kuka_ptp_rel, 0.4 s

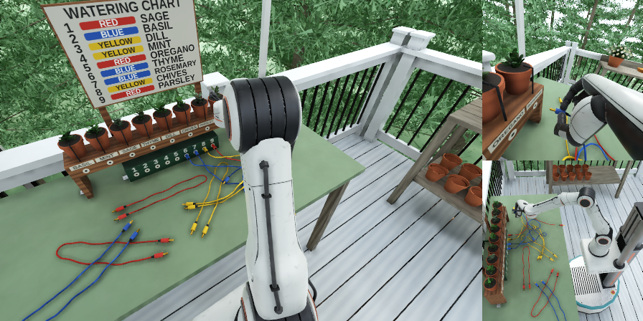R joints 21 25 102 -88 41 126, 694 -365 136, 44 -18 -88, 0 -98 20, 0, tips 25 52 155, 27 79 156, 10 65 89, -15 61 79, -32 60 72. Torso joints 471. Base. Head -33 44. Camera 11 111 721, 61 -39 -69, -54 -84 0

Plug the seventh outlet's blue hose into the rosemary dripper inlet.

PTP_REL {A1 -0.48, A2 2.12, A3 -2.01, A4 -0.72, A5 0.66, A6 0.52}
GRIP(0.4)
SET_thumb({thumb_x 0.1, thumb_y -1.9, thumb_z 1.5})
SET_index({index_x 0.1, index_y 1.6, index_z 1.6})
